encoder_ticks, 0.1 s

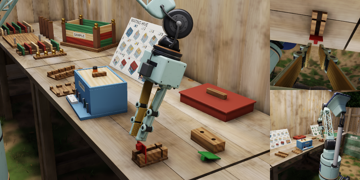R joints 78 35 99 -16 64 -33, 91 -688 113, -31 22 -93, -57 -82 0, 26. Torso joints 46. Base. Camera -806 -1092 634, 84 39 -37, 42 -91 0
2933,2445,3175,1861,2771,1670,26,46,0,0,2048

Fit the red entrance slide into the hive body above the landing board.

2971,2402,3236,1927,2657,1608,26,46,0,0,2048
